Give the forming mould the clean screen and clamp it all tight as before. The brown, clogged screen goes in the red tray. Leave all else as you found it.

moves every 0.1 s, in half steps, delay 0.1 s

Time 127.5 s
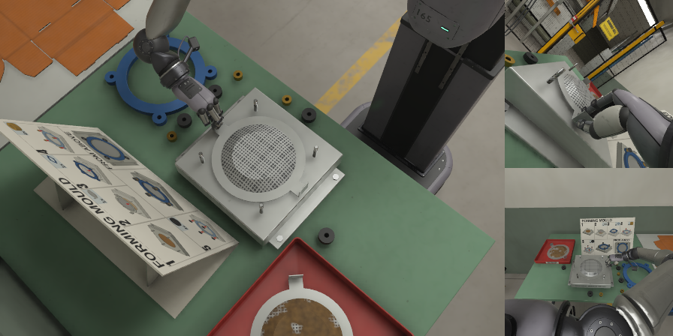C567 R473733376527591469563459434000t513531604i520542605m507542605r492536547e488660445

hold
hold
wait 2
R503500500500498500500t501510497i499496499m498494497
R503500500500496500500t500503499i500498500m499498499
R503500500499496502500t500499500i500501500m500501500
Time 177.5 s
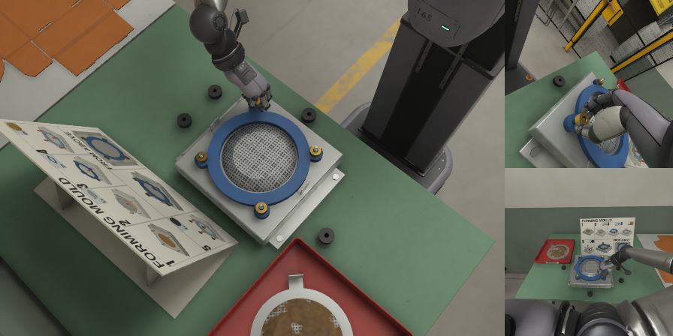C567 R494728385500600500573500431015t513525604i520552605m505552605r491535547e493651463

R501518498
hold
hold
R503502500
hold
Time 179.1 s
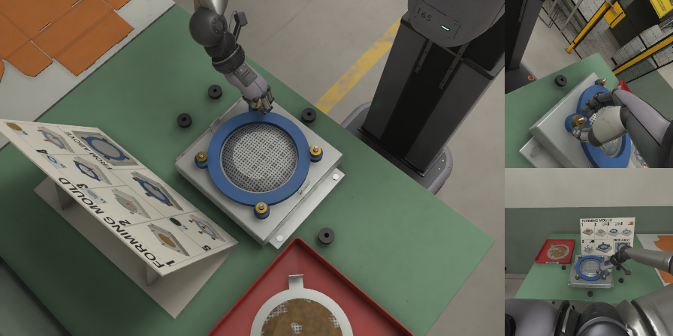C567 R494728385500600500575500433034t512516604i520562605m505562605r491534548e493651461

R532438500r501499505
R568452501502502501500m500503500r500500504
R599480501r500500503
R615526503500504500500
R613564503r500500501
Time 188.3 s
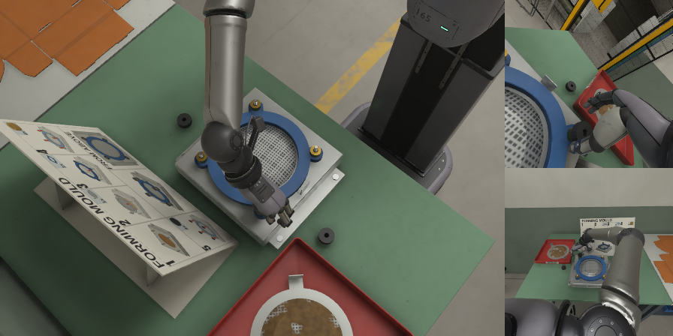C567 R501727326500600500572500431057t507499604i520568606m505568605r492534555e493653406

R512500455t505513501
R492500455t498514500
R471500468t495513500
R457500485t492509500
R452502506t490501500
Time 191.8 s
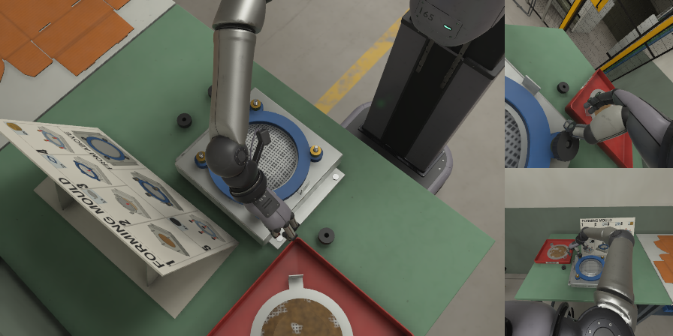C567 R502727319500600501572500430036t528520602i520568606m505568605r492534555e496656400

R466508559t481485502
R483510556t487477503
R492508543t495471504
Rt503480501
Rt508497501
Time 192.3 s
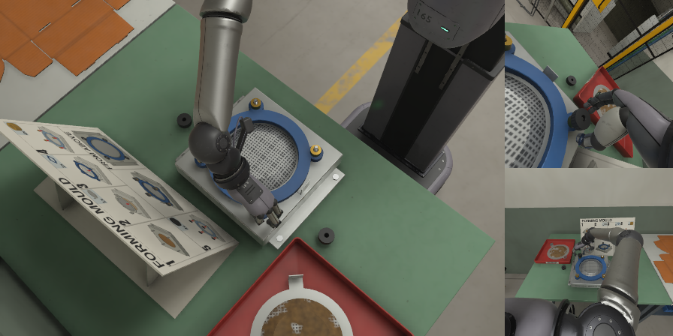C567 R495728327500600500572500431045t502511603i520568606m505568605r492534555e493655407

Rt509504501
Rt507507501
R502500501500506500500
R502500501500532500500
R503498500500566500500
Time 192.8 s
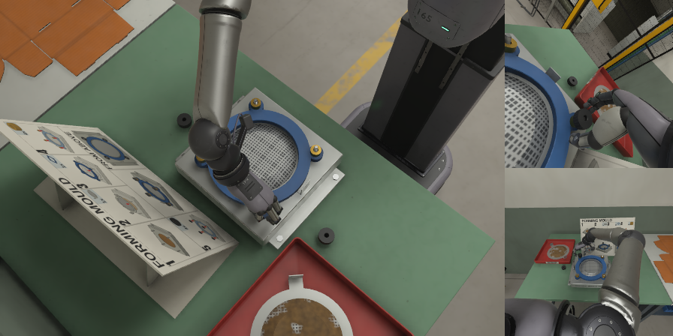C567 R496727327500600500572500431047t512509604i520568606m505568605r492534555e493655408

R503498500500592500500
R504496501499600502500
R503496502499576502500
R502496501497546500500
hold
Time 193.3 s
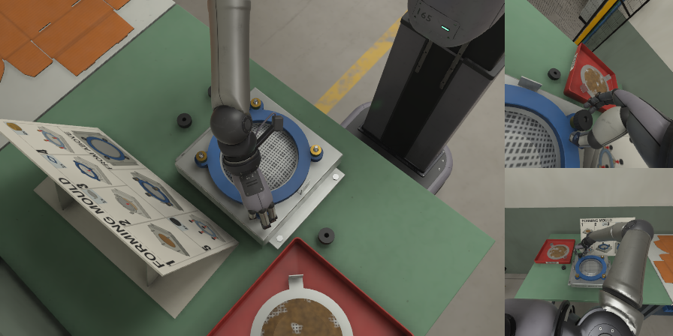C567 R496728327500600501530501405046t512510604i520568606m505568605r492534555e494643410

hold
R502500501500502500500
hold
hold
R503498500500498500500t500504500i500496500m500496500
R503498500500496500500t500512500i500488500m500488500
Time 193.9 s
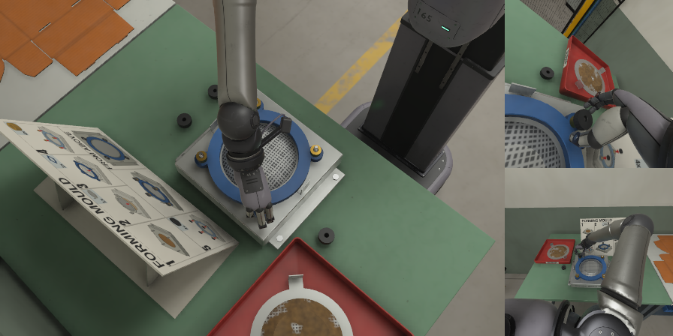C567 R496728327500600500521500402046t512510604i520568606m505568605r492534555e495640409

Ri500488500
R503498500500488500500t501504499i500497499m500498499
R503498500502454501500t502519495i499491497m500492497r500500498
R503498500502416501500t504535485i498483494m500485493
R500498500500382500500t506544476i497477491m499479490r500500497
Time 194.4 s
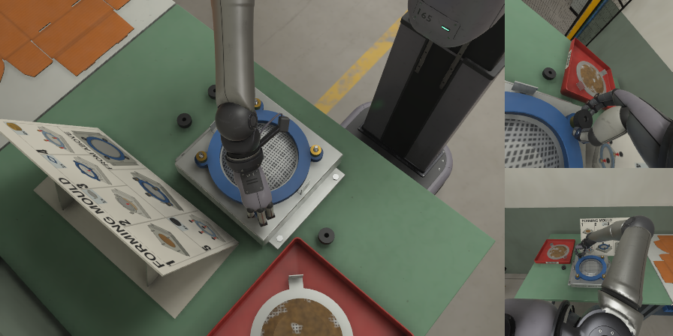C567 R496728327500600500528500404027t513519604i520558605m505558604r492534555e494642410

R500498500500362500500i497479492
R501498498500354497500t504543476i497477492m500480491r500500498
R501498498498358496500t502541477i498477491m503482492r500500498
R503496500499392494500t498536482i499477492m504485494r500500498
Rt495531486i498481494m503487495r500500498
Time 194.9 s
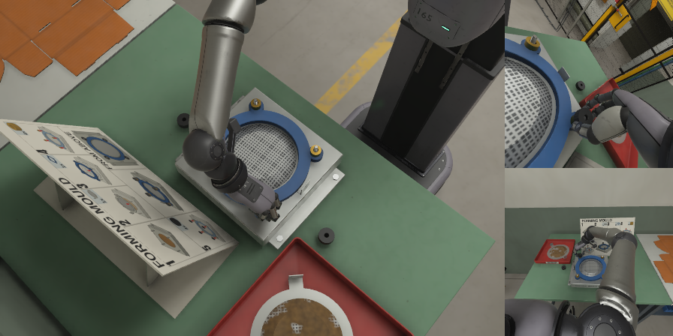C567 R495728327498600501590502457021t519523604i519559605m502554604r492534551e496660400

R505498503t493525490i498485496m500489496r500500498
Rt493519494i497489497m500492497r500501498
Rt494513496i498492498m500494498r500501498
Rt496509498i499494499m501495499
Rt498508498i499495499m501496499r500501499
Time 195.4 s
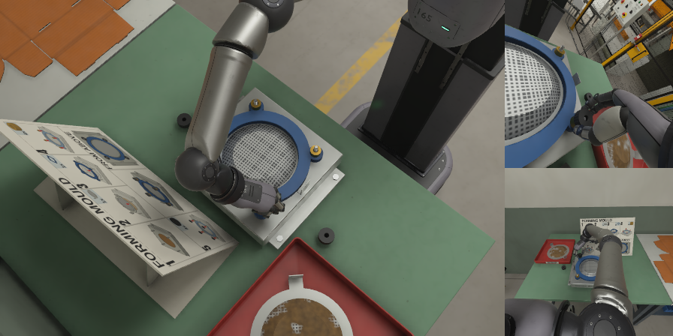C567 R496727328500600500599500484024t512521604i521558605m505558605r492535548e501664393

R503498500499498502500t499505499i500497499m500498499
R501500498499496502500t500501500i500501500m499500500r500500501
Rt500499500i500502500m499501500r500499501
R501500498500494500500t500498500i500503500m500503500
R503496500t500497500i500504500m500504500
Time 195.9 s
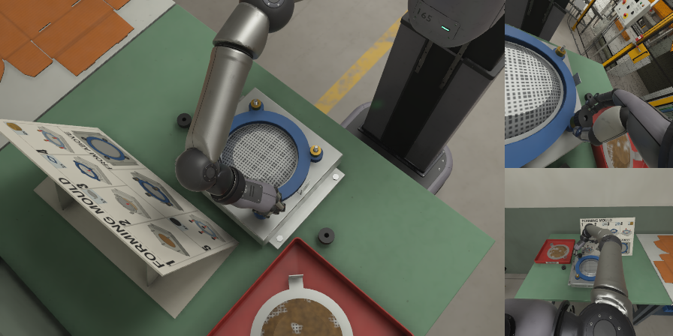C567 R496727327500600500599500485027t512519604i521560605m504559605r492535548e501664392

R503488500t500491500i499509500m501509500r500499502
R503480500t501486500i499513500m501513500r500499504
R502472501i499510500r500499505
R499462512500502500500t501493500r500500504
R493450527500506500500r500500503
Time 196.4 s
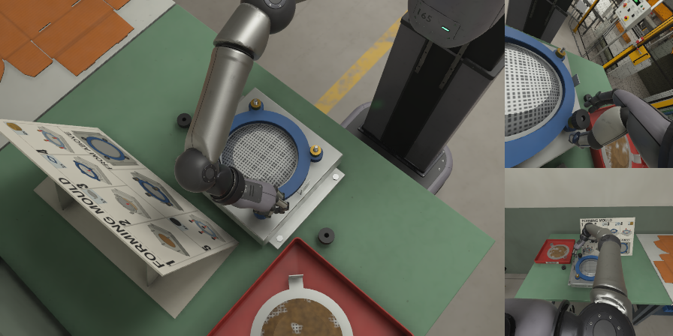C567 R496725327500600500599500487052t512507605i520572605m505572605r492534552e501663392

R483450559502512501500r500500502
R472462593502520501500e439454618
R464476621500526500500
R460488638500530500500
R458492644498532499500
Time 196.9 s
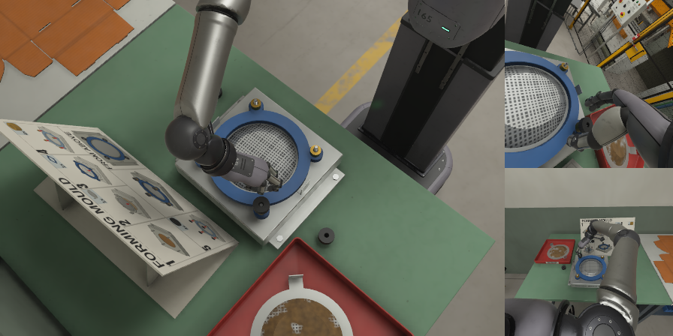C567 R492718339499600501598501478057t513505605i520574605m505574605r492534555e493655407

R458496647500532500500
R458498647500532500500
R457498645501532498500
R458506644501532498500
R457518641501532498500
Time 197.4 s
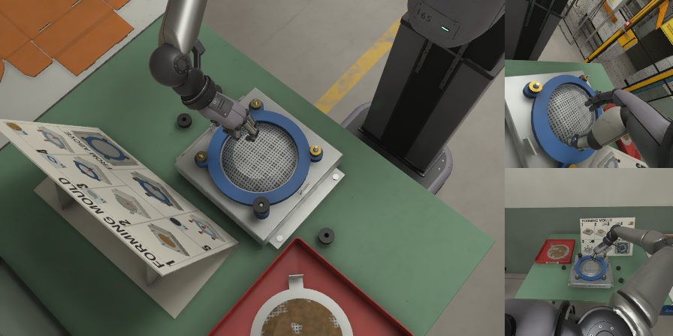C567 R483717367499600500591501458057t513505605i520574605m505574605r492534555e488651438

R460540633500532500500
R463566623500532500500
R469588607500530500500
R473600591501530498500
R479596576502524501500
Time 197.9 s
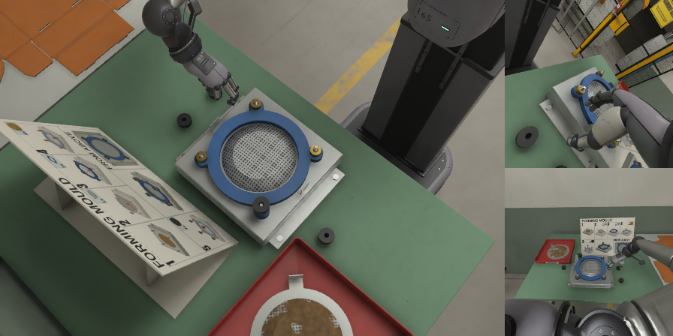C567 R475726392500600499580500440057t513505605i520574605m505574605r492534555e492656461

R483584559502516501500
R489560541
R493534524
R498516510
R500504503
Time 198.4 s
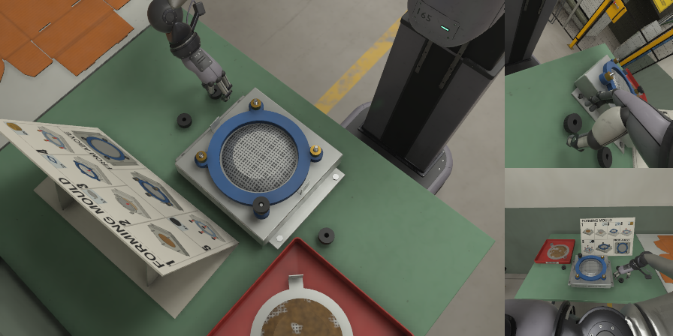C567 R471741403500600500573500432057t513505605i520574605m505574605r492534555e494661465

hold
hold
R503518500t500505500i500495500m500495500
R503536500t500512500i500488500m500488500
R503538500t500512500i500488500m500488500
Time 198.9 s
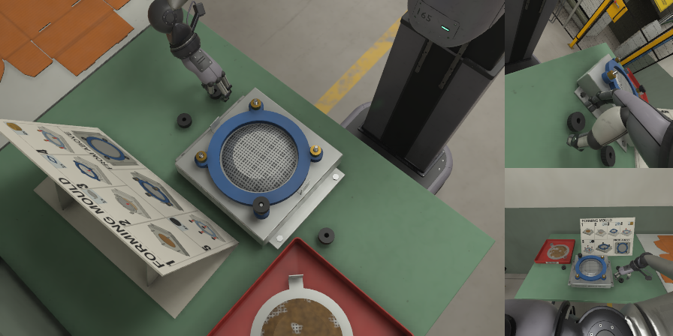C567 R471743404500600500573500431052t513507605i520571605m505571605r492534555e494661465

Rt500511500i500488500m500488500e497512490
R501510498t500510500i500495500m500495500
Rt500503500i500495500m500495500
Rt500500499i500498500m500499500
Rt500505499i499496499m500496499r500500499
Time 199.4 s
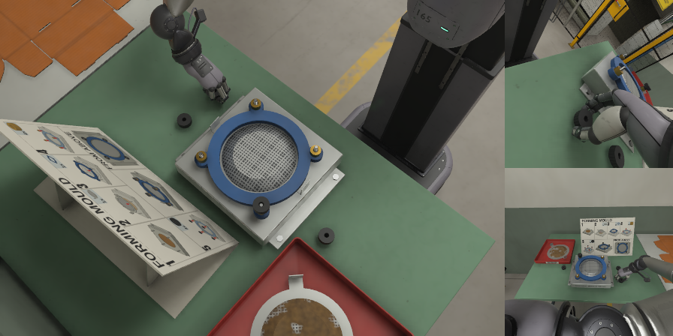C567 R471747404500600500573500431028t513518605i520559606m505559606r492534555e493662463

Rt501512497i499494498m500494498r500500497
R501498498t501514497i499494498
R501486498t501515497i499493499m500493498
R504472498t501514497r500500498
R508446496m499492498r500500498
R515424489i499492498r500500498
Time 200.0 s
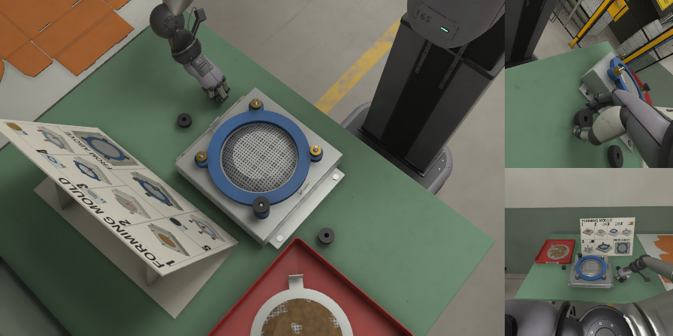C567 R471746404500600500573500431026t513520604i520557606m506558605r492534552e493662464

R530402477
R548390463r500500498
R568388448
R584396436
R594424429r500501499
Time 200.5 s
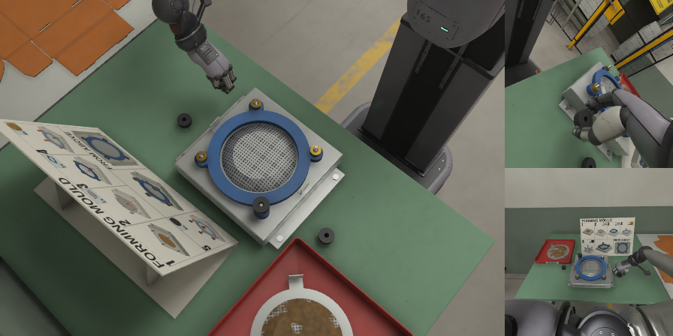C567 R477728399499600500573500431025t513519604i520557606m505557606r492534549e497660470

R594456429
R578494440
R557520457r500501499
R534524475
hold
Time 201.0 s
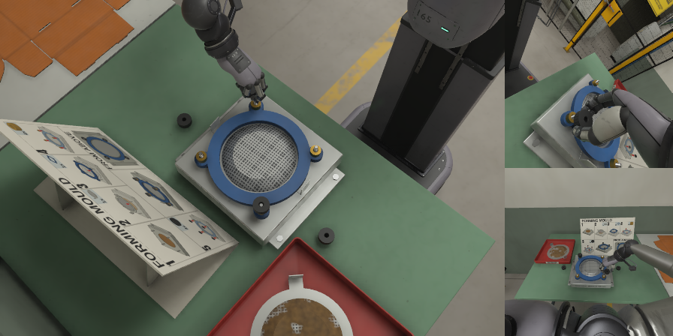C567 R492720387499600501573501431025t513519604i520557606m505557606r492535548e495657468

hold
hold
R503500500
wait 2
Rt500514497r500501499
hold
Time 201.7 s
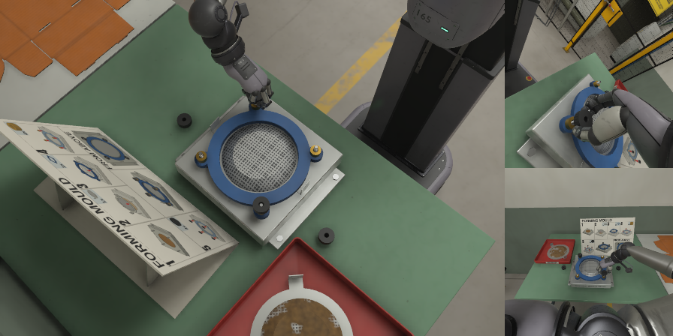C567 R494723385500600500573500431025t513519604i520557606m505557606r492535547e495657467

R503502500
R503506500
R503510500
R501512498
R501514498
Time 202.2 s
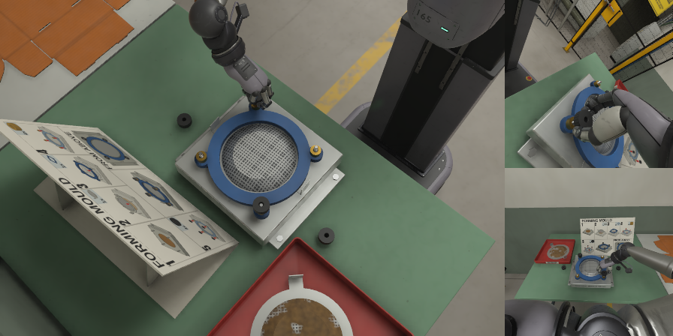C567 R495723386500600500573500431025t512519605i519557605m505557606r492536546e495657467

R501514498
R501512498
R501510498
hold
hold
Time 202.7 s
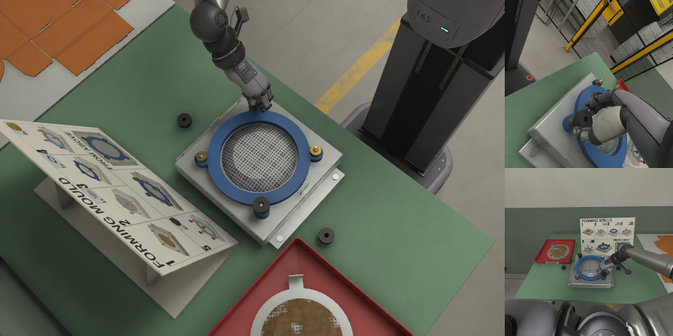C567 R495726385500600500573500431025t512519605i519557605m505557606r492536546e494657466

hold
Rt500511498i500495499m500495498
R504500498500498500500t500504499i500498499m500498499
R523500494t500499500i500501500m500501500
R543500491500500500500t500498500i500502500m500502500
R555500485t500498500i500504500m500504500
R557500479t501500499i500505500m500505500e496500492
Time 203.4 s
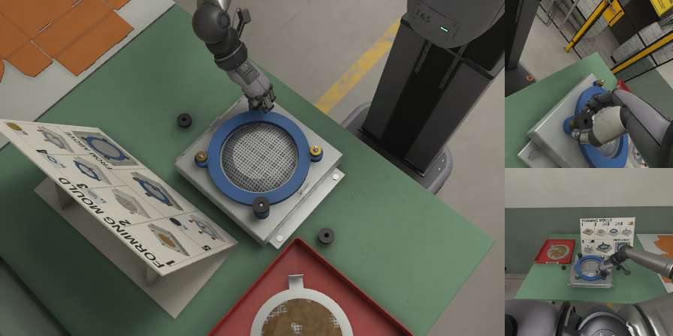C567 R496726385500600500573500432032t511513605i520557605m505558605r492536546e494657466

R546500466t502501500i500510500m500510500r500499504e489498478
R530500457t501506500r500497505
R507500451t498509500r500498506
R487500456t494510500r500499505
R469500468t490509500r500500504
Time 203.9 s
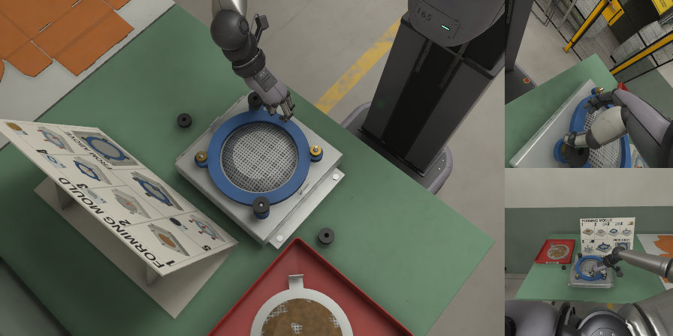C567 R504727380500600501573501431052t521504604i520568605m505568605r492534551e493656462

R455500483t489505500m501500500
R455502505t487499499
R461502524t490494499
R478502538t494490500
R496500544t499488501
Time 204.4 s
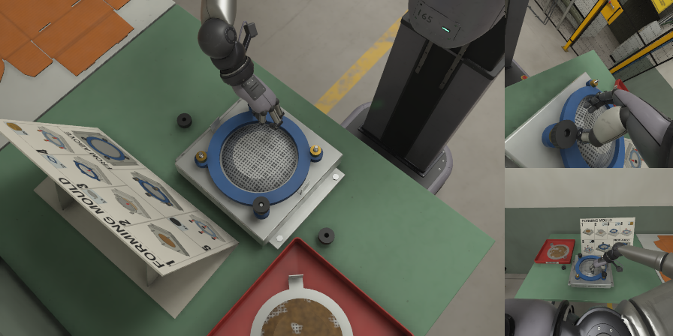C567 R498727377500600500573500431037t508519603i520568605m506569605r492534555e491656459

R518498537t502490501
R535498527t506493501
R543498508t508497501
R545500492t510501501
R540500474t509506501
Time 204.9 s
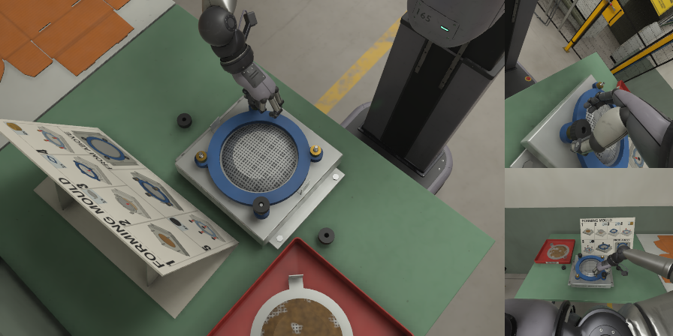C567 R499727384500600500573500432055t505501604i520568605m506569605r492534555e494658465

R528500461t506510500
R508500454t502512500
R487498456t497513500
R469498468t494511500
R458500483t492507500
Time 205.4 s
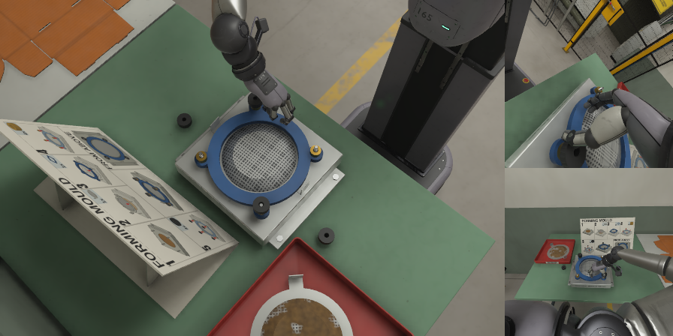C567 R504727379500600501573501431049t524507604i520568605m506569605r492534555e492656460

R456500503t490500500
R461502521t487494501
R475502536500500500500t488488501
R492504546t492484502
R515504542t499482501
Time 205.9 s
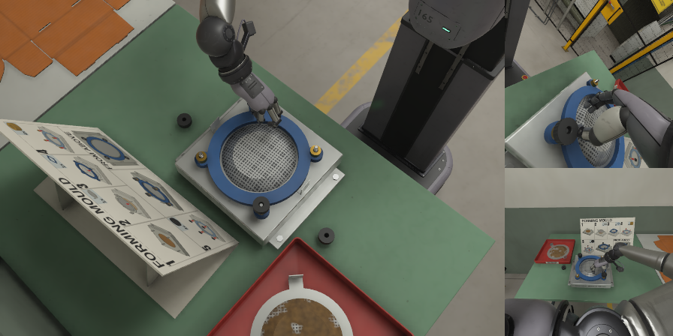C567 R497726378500600500573500431034t508523603i520568605m506569605r492534555e492656460

R533502530t504485501
R544500511t509491501
R545498492t510497501
R537498475t510503501
R526498462t508508501
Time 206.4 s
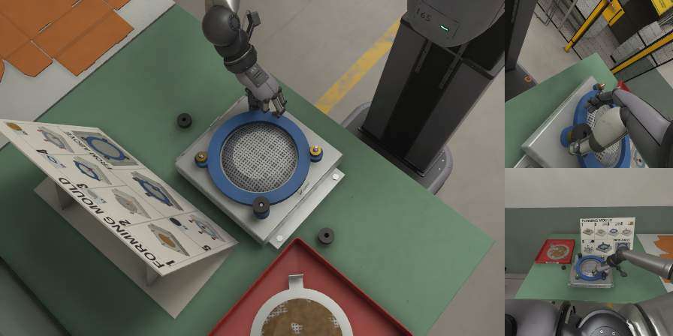C567 R501727384500600500573500431059t508498604i520568605m506569605r492534555e494657465

R508498454t503511500e483494461
R489498456t498513500
R471500465t495514500
R458500480t491510500
R453502501t488504501
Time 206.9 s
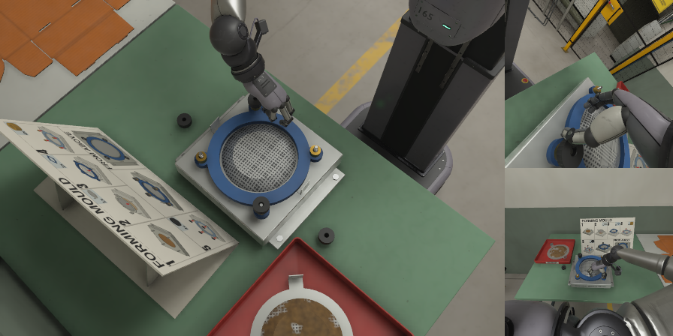C567 R503727378500600501572500431046t526510604i520568605m506569605r492534555e492656459

R456504521t487496501
R470504535t485489502
R488506545t487481502
R509506543t492475502
R529506535t500474501
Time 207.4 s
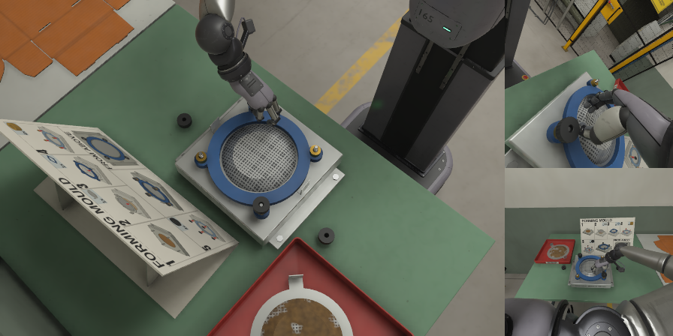C567 R497726379499600500572500431030t506527602i520568605m506569605r492534555e492657461

R542502517t506480501
R547500496t512489501
R538498473t512498501
R526500460t511504501
R509498455t508510501
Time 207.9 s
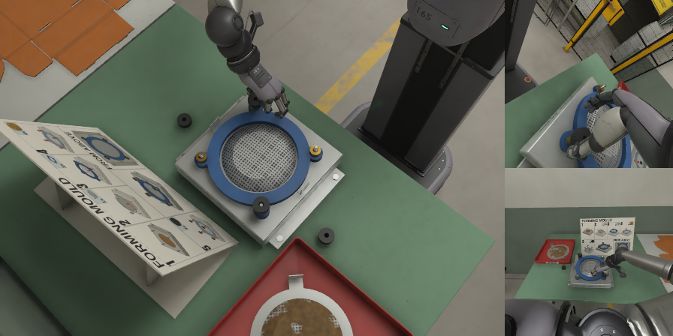C567 R502727383500600500573501431063t508494603i520568605m506569605r492534555e494658465

R492498455t501514501
R474498464t496515501
R459500479t490515501
R453500497t484514501
R455500512t479511501
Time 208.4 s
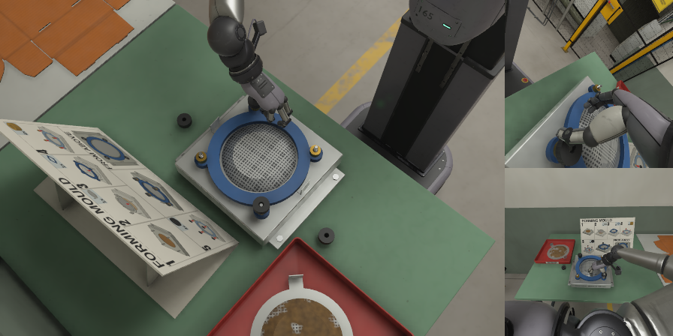C567 R502727378500600501572501431052t533505603i520568605m506569605r492534555e491656459

R465502522t475505501
R478502528t473498501
R494504525t471491501
R509504519t471484501
R519504504t472480500
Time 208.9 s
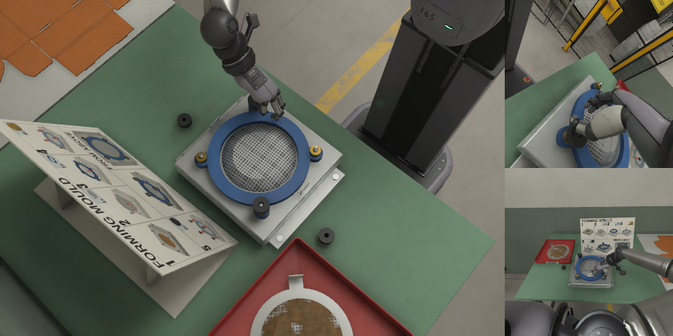C567 R500727383500600501572500430029t525527601i520568605m506569605r492534555e493657464

R524504487t473478499
R519504469t475477497
R510504458t478479496
R492504453t479483495
R473504452t479488495
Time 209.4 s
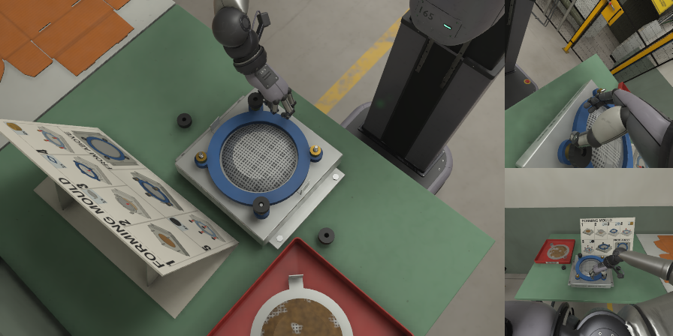C567 R505727382500600501572501431048t512508604i520568605m506569605r492534555e493657464

R456502462t477493495
R443502473t473497495
R434502490t471498495
R428504508t468498495
R437504527
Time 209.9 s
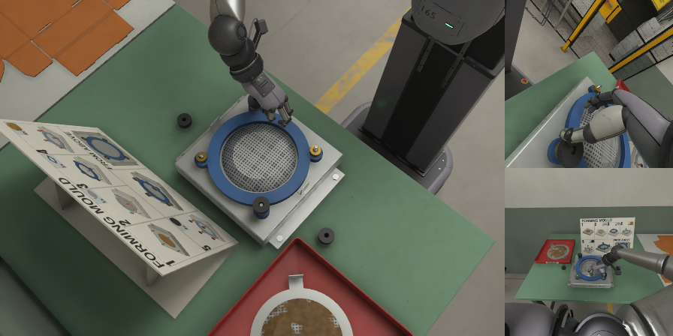C567 R502727379501600502571501429050t528507605i520568605m506569605r492534555e491656459

R449506542
R461506534t464484496
R488504521t482499496
Rt508507502
Rt514509504
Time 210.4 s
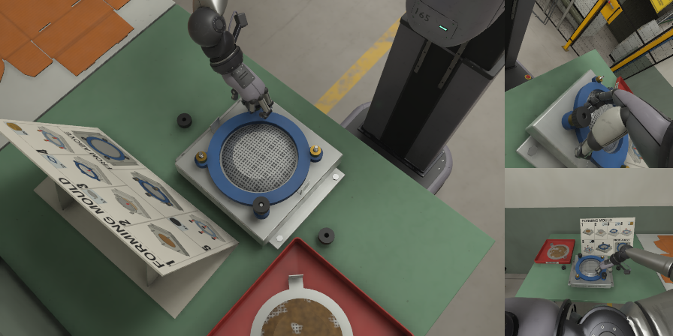C567 R493728384500600500572500431056t496500600i520568605m506569605r492534555e494658465

Rt512508503
Rt506504501
Rt504502501
Rt503501500
R503498500500476500500t502508500i500492500m500491500e491502481
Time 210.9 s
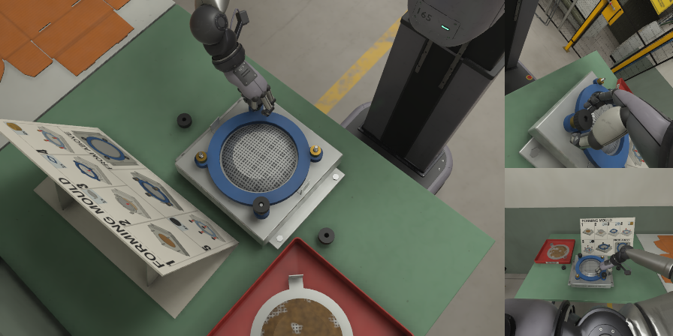C567 R494728385500600500573500431047t510509604i520568605m506569605r492534555e494658465

R502498501500434500500t501512500i500488500m500488500
R500498500500392500500t501512500i500489500m500488500
R501498498500366500500t501511498i499495499m499495498
R501498496501380498500t502526491i498488496m499489495r500500498
R502498497501420498500t504540480i497479492m499481490
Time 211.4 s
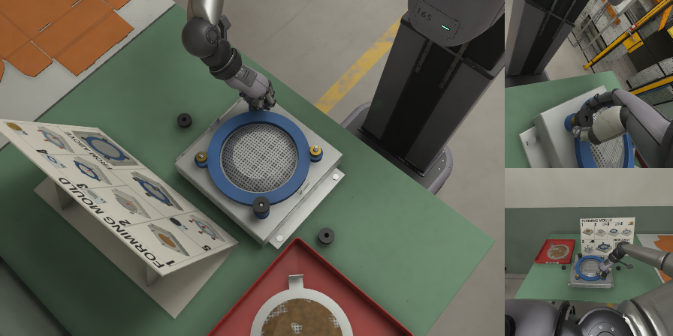C567 R494727386499600500595501469027t514520605i520559606m505558606r492534555e490656455

R504496498501470498500t504541477i498477491m500480490r500500497
R504496498500510500500t504542476i498475490m500478490
R504496501500548500500t502540478m499479491r500500498e510510546
R503498502499580502500t502537482i494480493m497482493r500500498
R503498502499606502500t503531486i491488496m497485494r500500498
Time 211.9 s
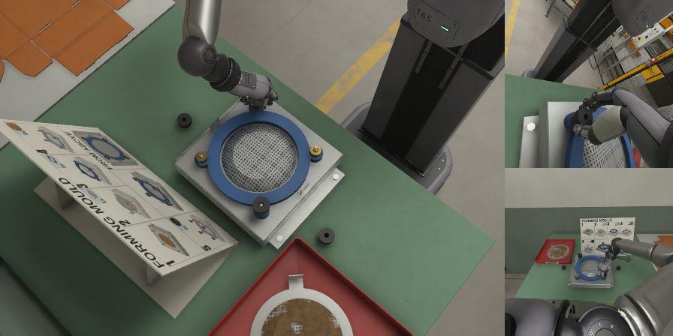C567 R494728385500600501600500493021t512522604i527554604m508558605r492534552e488655449

R504496498499620502500t507523492i492492498m500488496r500500498
R503498495498626499500t507515495i496494498m500492497r500500498
R502498494498628499500t507511497i497495498m500494498r500501498
R502498497498628499500t504508498i497496499m501496499r500501498
R502498497498628499500t502509498i497495499m501495499
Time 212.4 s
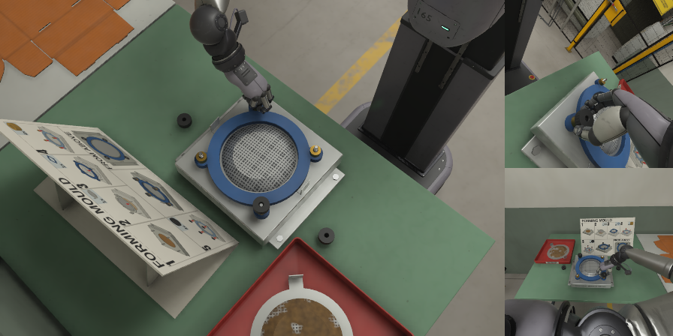C567 R494728386499600501568501427024t512521604i521557605m505558605r492534549e495659467

R502496497497606500500t502516496i497491498m500492498r500501499
R502496497496570499500t502520494i498489497m500490496
Rt504524492i498487497m500489496
R502498497498516499500
Rt504527490i497487496m500488495
